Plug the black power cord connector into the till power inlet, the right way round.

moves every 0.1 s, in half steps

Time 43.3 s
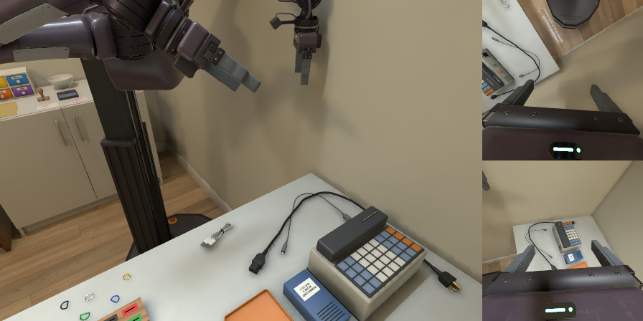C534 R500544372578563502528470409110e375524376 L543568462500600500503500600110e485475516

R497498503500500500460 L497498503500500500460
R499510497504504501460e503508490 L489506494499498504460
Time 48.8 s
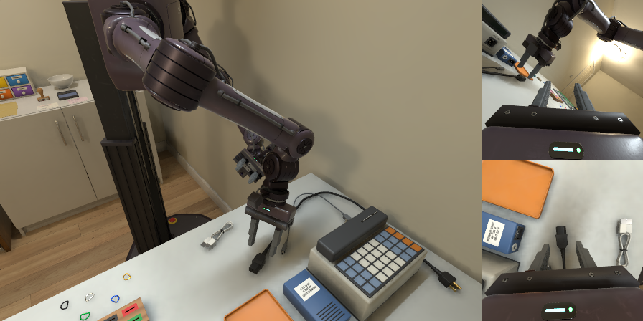C534 R508646364480593468416500554050e473534360 L499628419482468407434434536044e473593533

R492532487
R492526491
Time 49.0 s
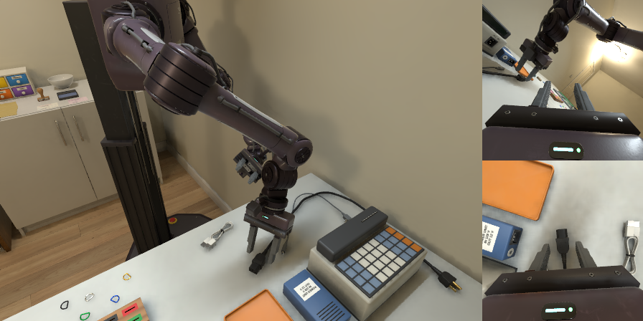C534 R508650362480593468416500554050e473536361 L499628419482468407434434536044e473593533

R493518496
R494510498
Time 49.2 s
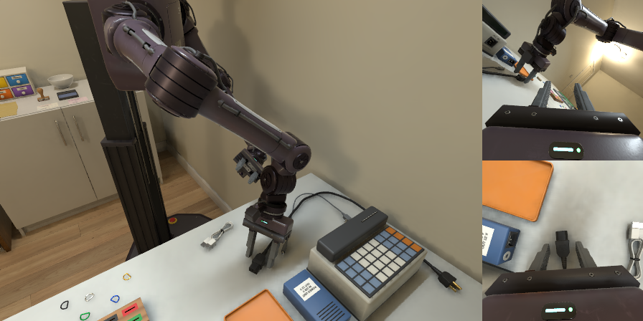C534 R507653361480593468416500554050e473537361 L499627419482468407434434536044e473593533

hold
R497500501
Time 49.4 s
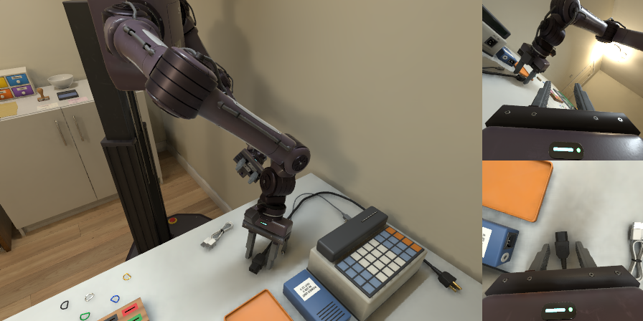C534 R507653361480593468416500554050e473537361 L499627419482468407434434536044e473593533

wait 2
R499498502500500500460
R499498502500498500460
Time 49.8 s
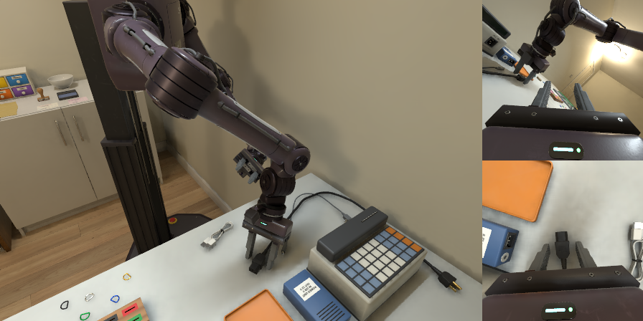C534 R507654361480593468416500554050e473537361 L499628419482468407434434536044e473593533

R499498502500498500460
hold
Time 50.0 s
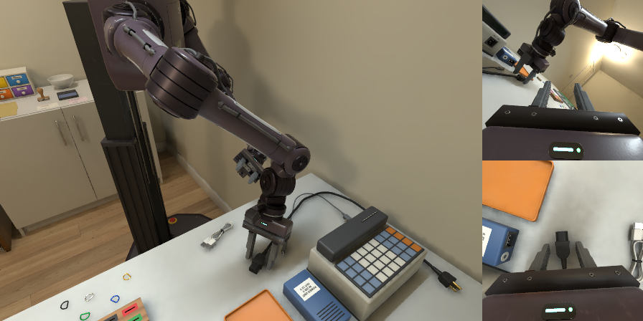C534 R507654361480593468415500553050e473537361 L499628419482468407434434536044e473593533

hold
R497498501500500500463
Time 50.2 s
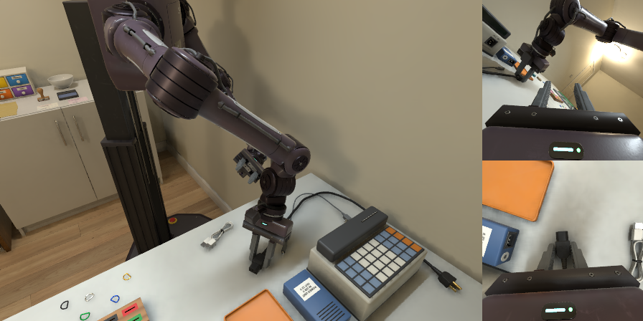C534 R507654361480593468415500553026e473537361 L499627419482468407434434536044e473593533

hold
R497496501
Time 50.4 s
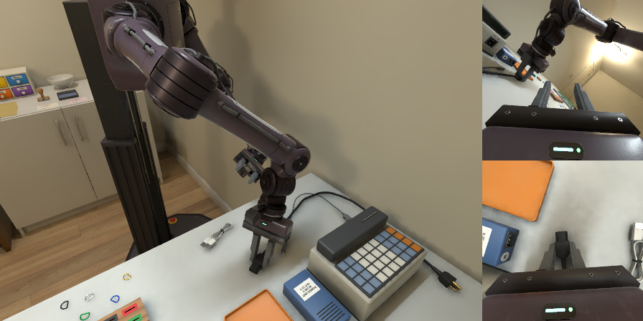C534 R507654361480593468415500553025e473537361 L499627419482468407434434536044e473593533

R497482501
R499466504
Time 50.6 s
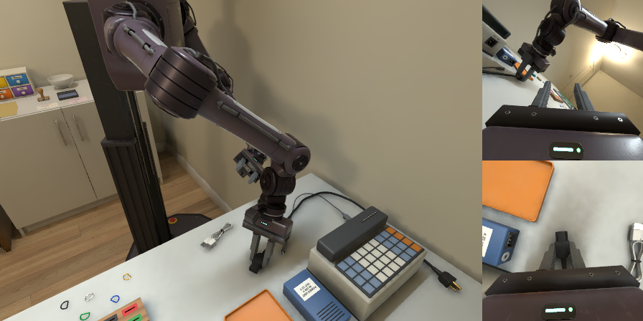C534 R507652361480593468415500553025e473537361 L499628419482468407434434536044e473593533

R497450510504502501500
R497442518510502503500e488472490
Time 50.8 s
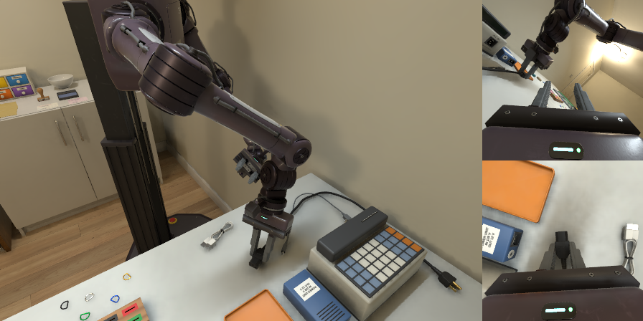C534 R507647362480593469416499554025e471535359 L499627419482468407434434536044e473593533

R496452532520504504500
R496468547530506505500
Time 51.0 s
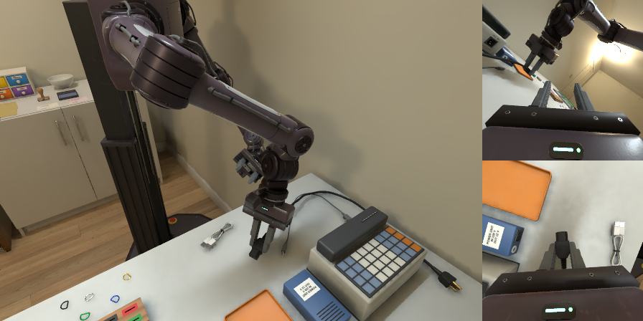C534 R507642365478595476416494555025e469532358 L499627419482467407434434536044e473593533

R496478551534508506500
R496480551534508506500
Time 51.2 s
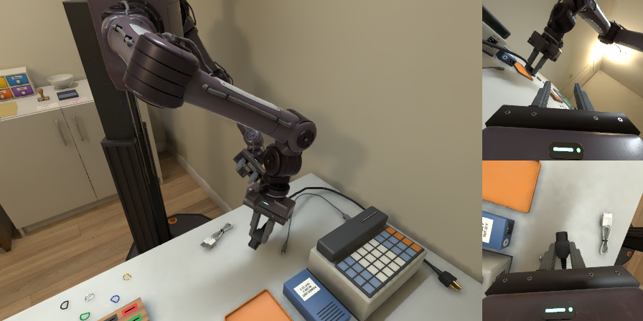C534 R507640370475596489418486556025e467531357 L499627419482468407434434536044e473593533

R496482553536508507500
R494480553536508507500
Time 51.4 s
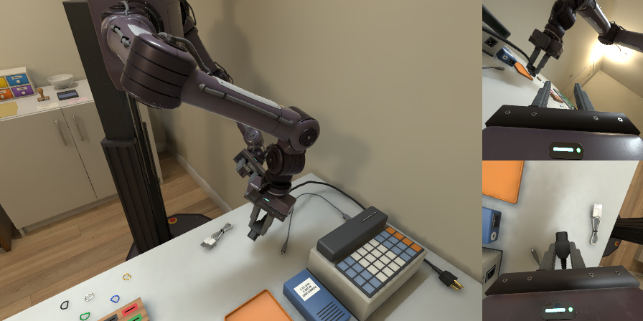C534 R506638376473596502420476556025e466531356 L499628419482468407434434536044e473593533

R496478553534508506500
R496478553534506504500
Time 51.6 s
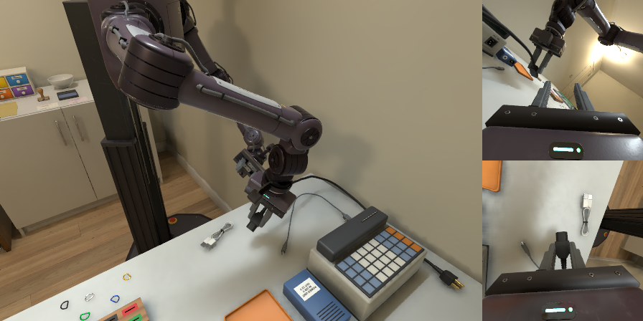C534 R506636382471594516423467554025e465531356 L499627419482468407434434536044e473593533

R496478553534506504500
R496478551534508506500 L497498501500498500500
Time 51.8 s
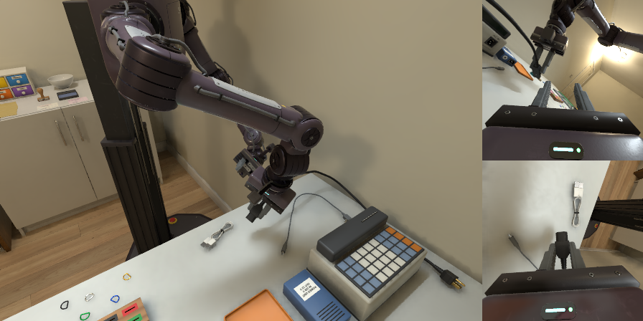C534 R506633387470591528424459551025e464532356 L499627419482468407434434536044e473593533

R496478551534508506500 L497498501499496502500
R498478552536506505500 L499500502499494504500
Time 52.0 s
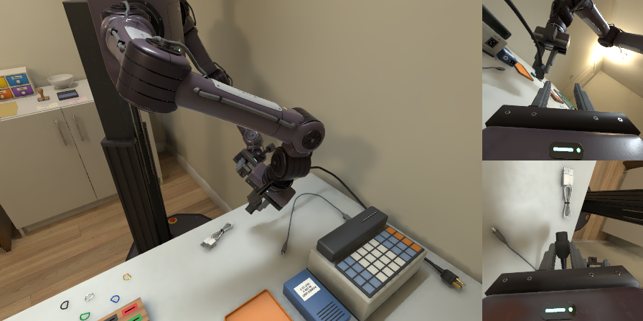C534 R506631393468586541427450548025e464533356 L499627419484467407433434535044e472594533

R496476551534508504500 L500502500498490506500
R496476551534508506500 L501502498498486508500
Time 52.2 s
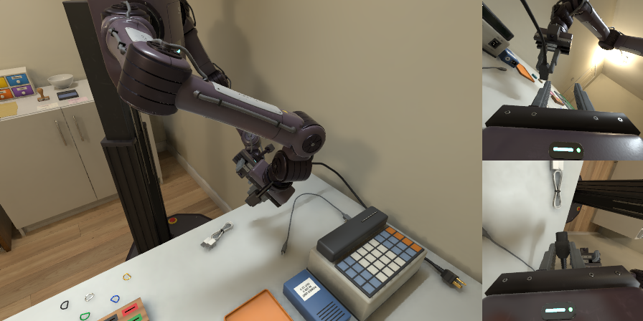C534 R506629398468579553430443542025e464534356 L499628419488467407434433533044e470595533

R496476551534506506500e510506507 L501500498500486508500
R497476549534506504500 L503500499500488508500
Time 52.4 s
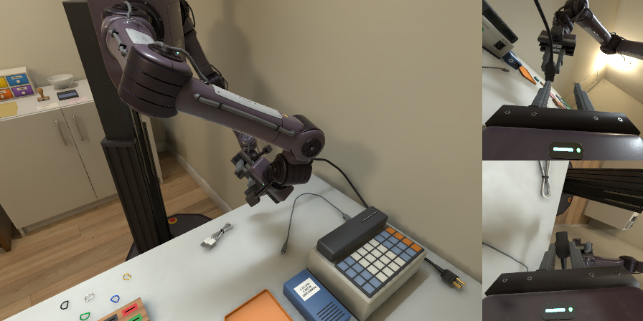C534 R506626404467571563432436536025e465534356 L500628418494466406434431530044e466597534

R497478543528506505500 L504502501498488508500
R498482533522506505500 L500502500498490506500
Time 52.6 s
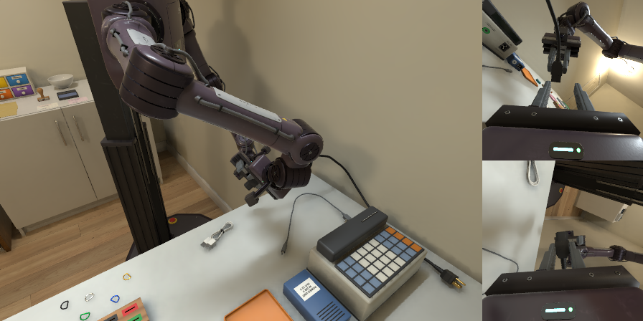C534 R506624409468562571434431530025e465535356 L500629418499465406435429527044e463598534

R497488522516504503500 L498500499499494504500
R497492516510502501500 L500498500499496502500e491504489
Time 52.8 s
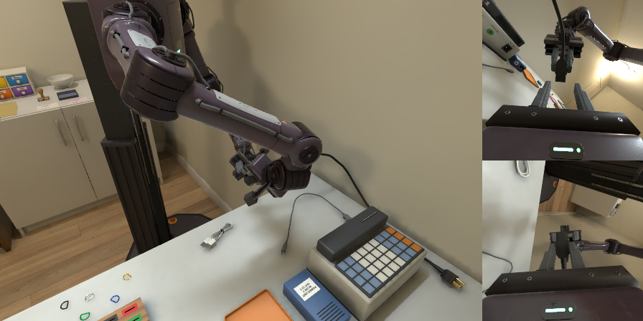C534 R505623411468557575436428527025e465536356 L500629418502465406436428526044e462598534

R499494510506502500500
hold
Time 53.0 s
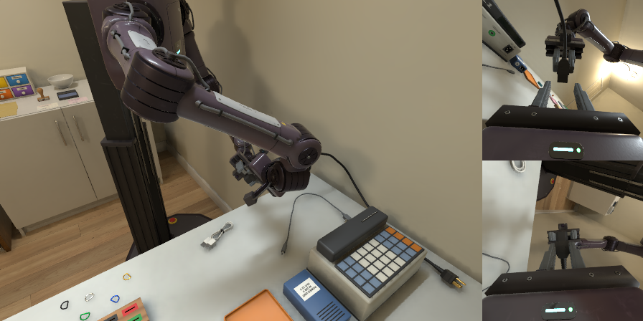C534 R506622412468555577436428526025e465537356 L501629418503465406436428525044e461599533

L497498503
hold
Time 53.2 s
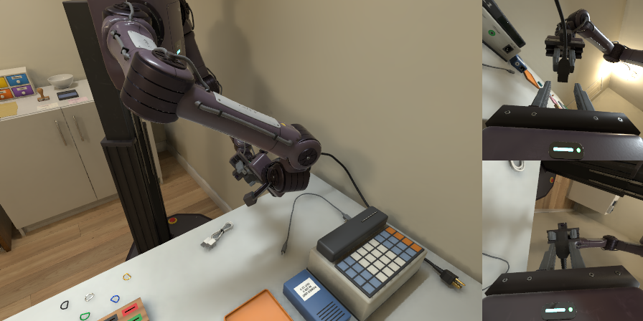C534 R506622412468555577436428525025e465537356 L500629418503465406436428525044e461599533

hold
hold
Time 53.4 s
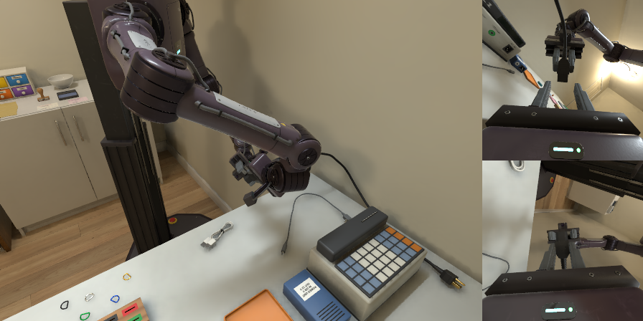C534 R506622412468555577436428526025e465537356 L500629418503465406436428525044e461599533

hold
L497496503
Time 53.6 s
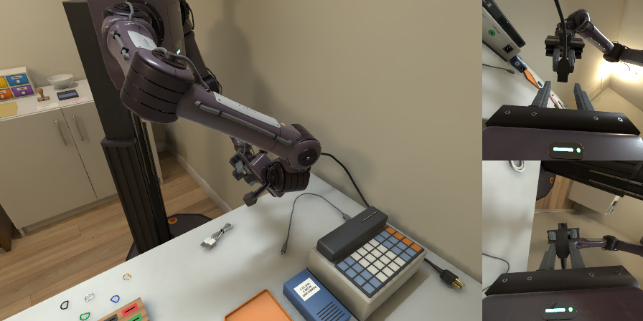C534 R506622412468555577436428526025e465537356 L500629418503465406436428525044e461599533

hold
L497498503
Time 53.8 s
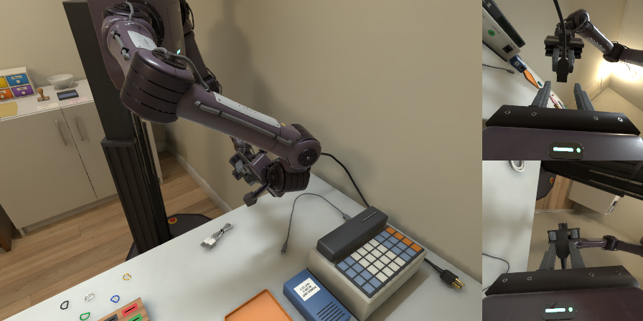C534 R506622412468555577436428526025e465537356 L500629418503465406436428525044e461599534

hold
hold
R497498503493492502500 L499494489
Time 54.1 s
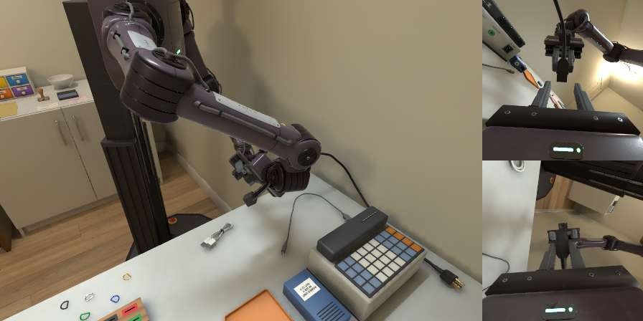C534 R505622412468556577436427526025e465537356 L500629418503465406436428525044e461599534

R495498503486484504500 L499490477
R497498501487484502500 L501488471498500499500
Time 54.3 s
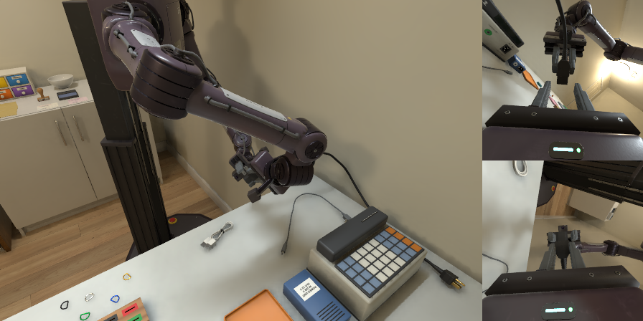C534 R505622412462559571436428526025e468536358 L500627415503465406436428525044e461599531

R497500501491490501500e529486513 L501488469
R497498501496494501500 L499488470
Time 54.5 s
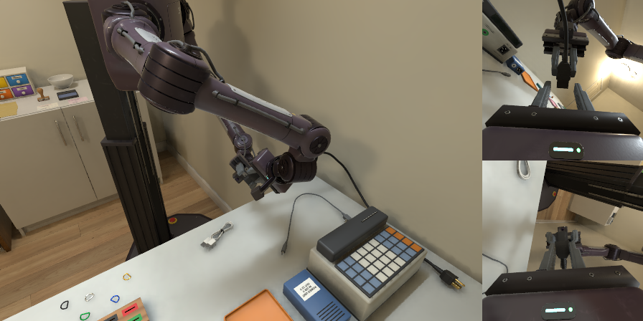C534 R505623412459561568435428525025e471535359 L501626411503464407436428526044e462598528

L497488476
R497498503500500500500 L498492485
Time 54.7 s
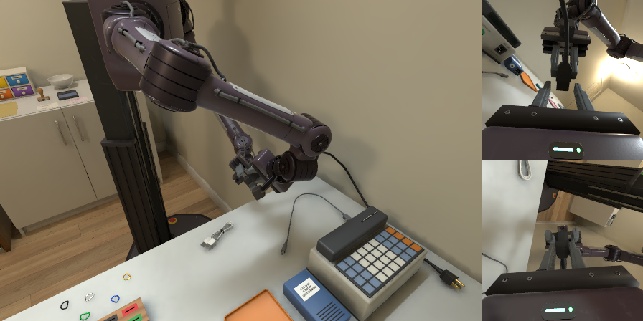C534 R505622412459561568435428525025e471534360 L501625408503464407436428526044e462598526

R497498503 L499492491
L499496497
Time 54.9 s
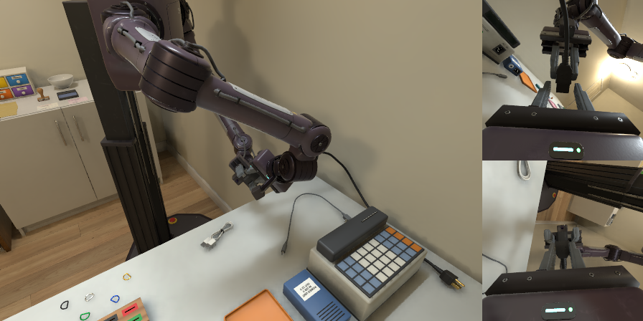C534 R505622412459561568435428525025e471534360 L501625407503464407436428526044e462597525

hold
hold
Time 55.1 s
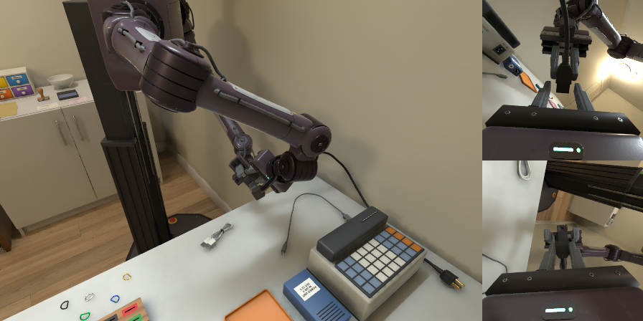C534 R505622412459561568435428525025e471534360 L501625407503464407436428526044e462597525

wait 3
R497500503
hold
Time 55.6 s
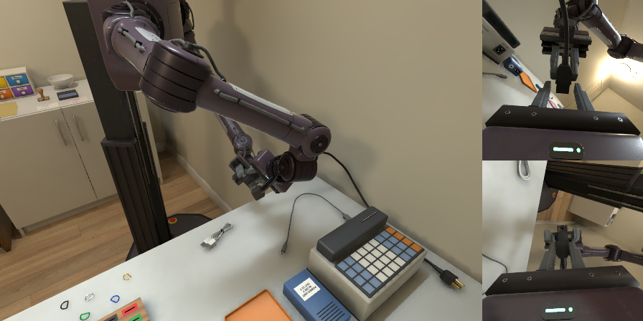C534 R505623412459561568435428525025e471534360 L501625407503464407436428526044e462597525

hold
hold
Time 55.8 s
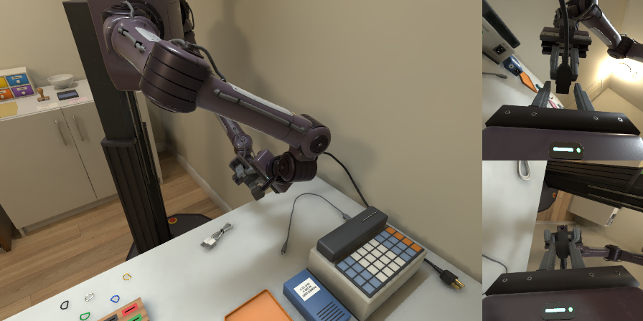C534 R505623412459561568435428525025e471534360 L501625407503464407436428526044e462597525

L497498503500500500460
L497498501500500500460
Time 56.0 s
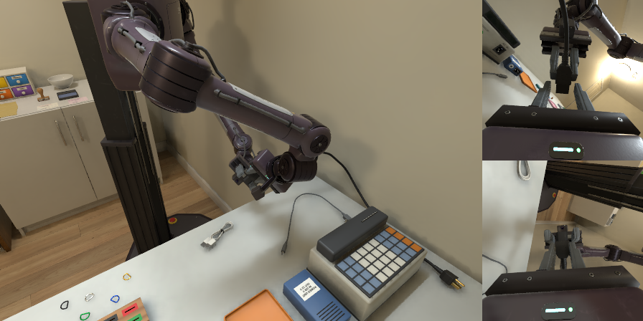C534 R505623412459561568435428525025e471534360 L501625407503465407436428526044e462597525

L499498502500500500460
hold
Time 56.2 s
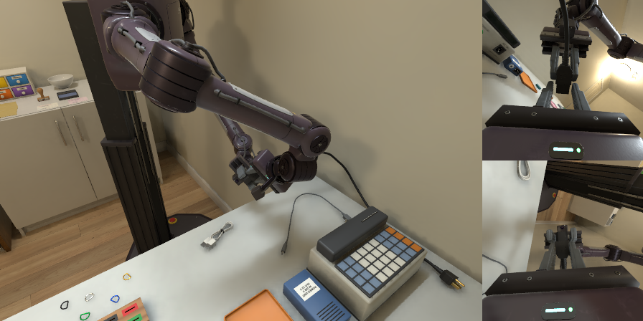C534 R505623412459561568435428525025e471534360 L501625407503465407436428526028e462597525

L497498503500500500465
hold
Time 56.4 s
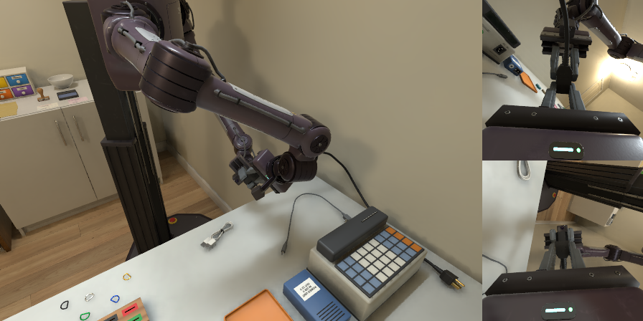C534 R505623412459561568435428525025e471534360 L501625407503465406436428525022e462597525

hold
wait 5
R499498502500500500521
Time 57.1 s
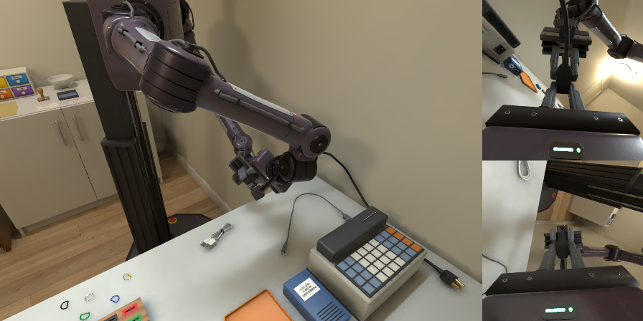C534 R505623412459561568435428525025e471534360 L501625407503465407436428525022e462597525

hold
hold
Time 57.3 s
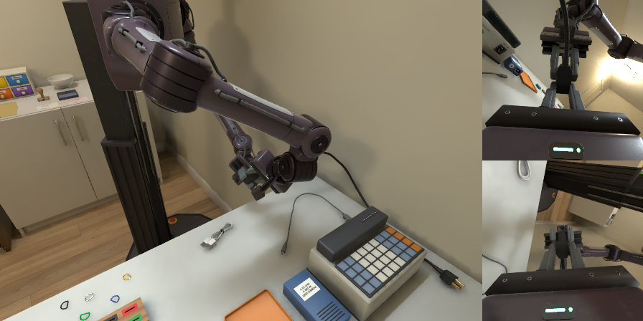C534 R505623412459560568436428525025e472534360 L501625407503465406436427525022e462597525

hold
hold
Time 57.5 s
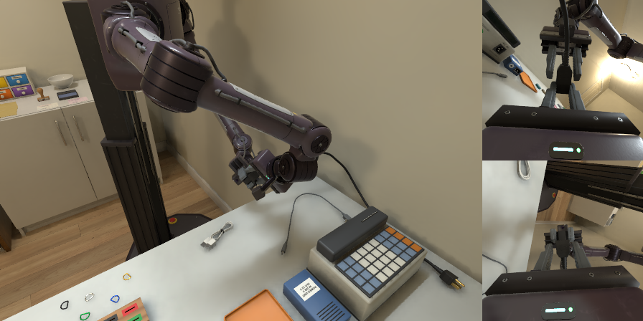C534 R505623412459561568435428525045e472534360 L500625407503465407436428526022e462597525

R497498503
hold
hold
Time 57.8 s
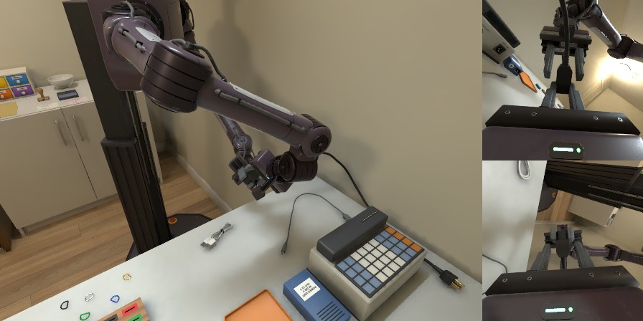C534 R505623412459561568435428525046e472534360 L500625407503465407436428526022e462597525

R497498503496502499500 L499498502502498501500
R497498503494506498500 L499498502506494502500
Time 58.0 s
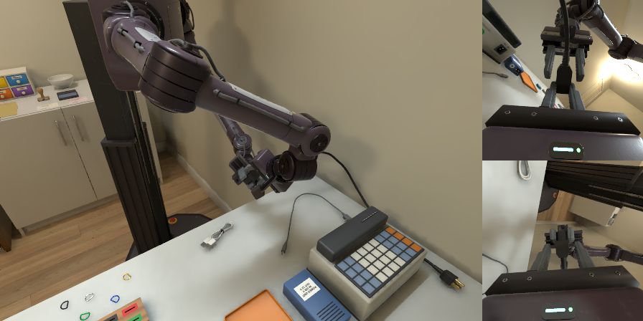C534 R505623412460562568435429527046e471534359 L501625407504466406436427524022e462598526

R497498503489510494500 L497498501512490502500
R497498503482516492500 L497498501520486504500
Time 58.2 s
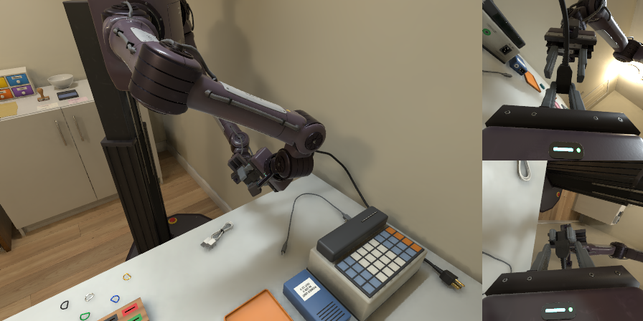C534 R505623412464566566435432533046e468534357 L501625407508471405436425517022e459599528

R499498504478518491500 L499500502523482507500
R499498504477518493500 L499500502525480508500
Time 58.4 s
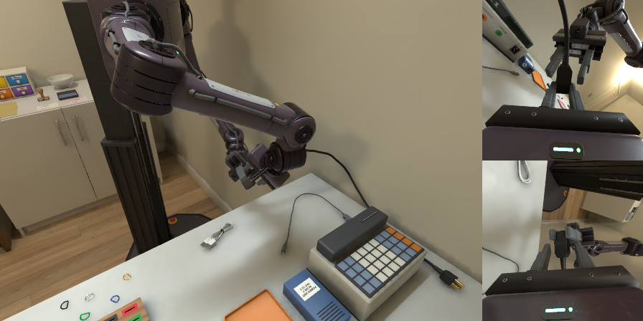C534 R505623412471573562436437544046e462533355 L501625407516481403438422505022e453601532

R501498503475520492500 L499500502525480508500
R503500503475520492500 L501500503525480508500
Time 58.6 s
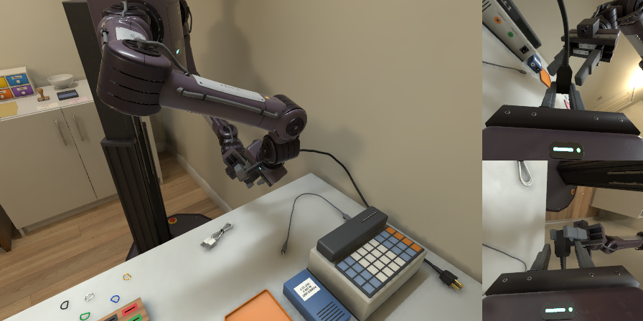C534 R506623412478579557438444555046e458532353 L501626407524491403440420493022e447602534

R501500503475518492500 L501500503525480508500e449504501
R501498503475516494500 L501500504525480508500
